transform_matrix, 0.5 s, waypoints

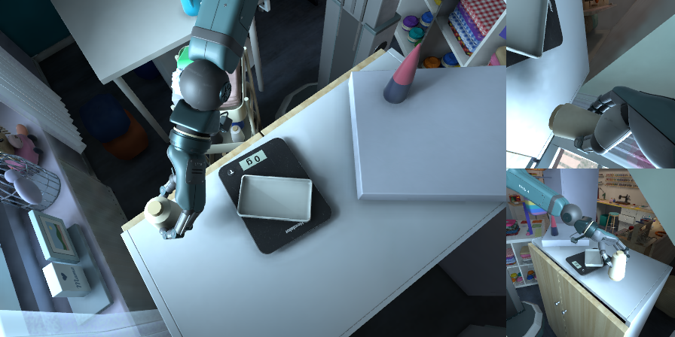R 793 423 1243, 74 -17 -65, 23 97 0, 46, tips 15 17 124, 21 78 126, 4 78 125. Camera 685 659 1760, -11 -38 -92, -83 54 -12
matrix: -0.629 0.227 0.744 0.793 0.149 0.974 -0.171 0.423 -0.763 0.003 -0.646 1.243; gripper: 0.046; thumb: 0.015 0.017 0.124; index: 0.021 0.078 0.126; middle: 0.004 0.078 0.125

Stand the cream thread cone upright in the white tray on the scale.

matrix: -0.642 0.065 0.764 0.638 0.043 0.998 -0.049 0.472 -0.765 0.002 -0.644 1.249; gripper: 0.031; thumb: 0.016 0.037 0.120; index: 0.020 0.064 0.123; middle: 0.004 0.071 0.124
